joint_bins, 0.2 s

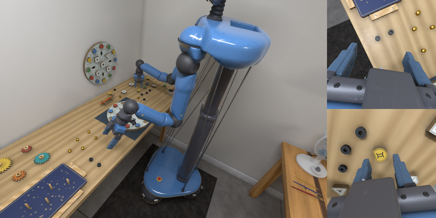R joints 8 18 83 0 -101 -124, 542 -282 59, 0 0 -100, 90 44 0, 45. L joints 44 -7 133 -1 -94 1, 356 487 187, 36 38 -85, 72 -70 0, 94. Torso joints 774. Base. Camera -11 982 880, 17 -78 -61, -94 -32 15

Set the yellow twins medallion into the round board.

128 127 123 128 134 122 123 128 128 128 128 128 128 255 128 128 128 128
